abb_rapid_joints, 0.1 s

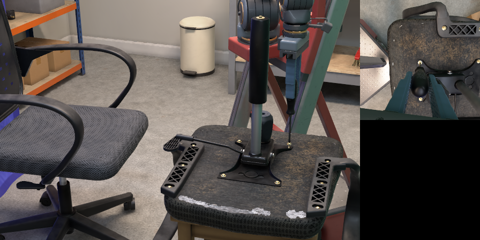R joints -72 14 114 0 51 120, 252 478 810, 0 2 -100, 75 66 1, 33. Torso joints 435. Camera 1140 1846 1443, -34 -85 -41, -93 38 -2
MoveAbsJ [-72.0,14.3,114.3,0.4,50.5,120.0], vmax, fine, tool0;
g_MoveTo 32.7;
Set_torso [435.3];

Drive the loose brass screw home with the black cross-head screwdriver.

MoveAbsJ [-72.3,14.4,114.3,-0.2,50.3,149.7], vmax, fine, tool0;
g_MoveTo 23.1;
